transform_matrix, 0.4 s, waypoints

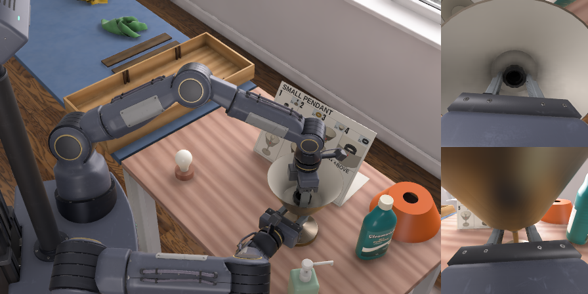R 632 43 103, 79 62 -3, 62 -79 0, 44. L 632 44 152, -1 0 -100, -14 -99 0, 49. Base. Camera 210 -896 1323, 15 70 -70, 98 -21 0
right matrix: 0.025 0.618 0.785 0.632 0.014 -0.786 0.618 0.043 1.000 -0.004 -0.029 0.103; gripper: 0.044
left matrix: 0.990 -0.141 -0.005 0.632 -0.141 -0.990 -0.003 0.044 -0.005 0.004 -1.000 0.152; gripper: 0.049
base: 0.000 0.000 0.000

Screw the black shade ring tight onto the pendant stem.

right matrix: 0.025 0.618 0.785 0.632 0.017 -0.786 0.618 0.043 1.000 -0.002 -0.030 0.103; gripper: 0.034
left matrix: 0.987 -0.163 -0.006 0.632 -0.163 -0.987 -0.003 0.044 -0.006 0.004 -1.000 0.151; gripper: 0.062
